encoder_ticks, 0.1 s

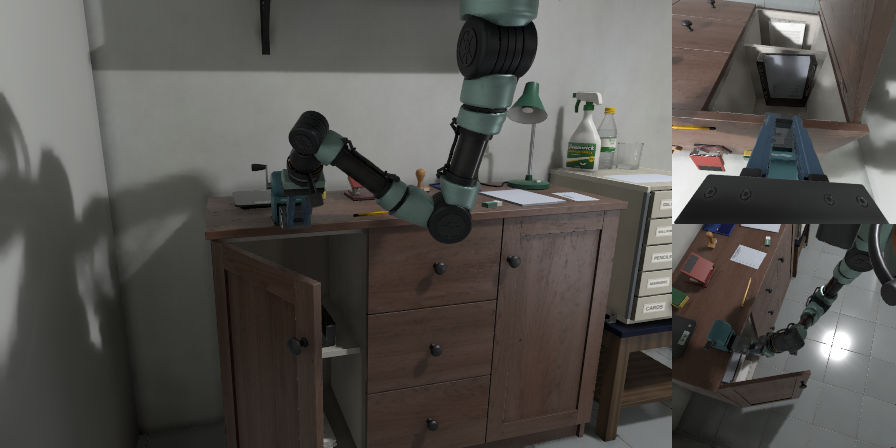R joints 47 13 -74 124 -25 -114 59, 451 2 399, 43 -43 -79, 71 71 0, 23. Torso joints 537. Camera -125 803 637, 50 -83 -25, -86 -51 -1
2584,2197,1212,3465,1760,755,2721,23,537

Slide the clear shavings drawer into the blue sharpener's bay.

2585,2211,1230,3452,1780,769,2717,0,538
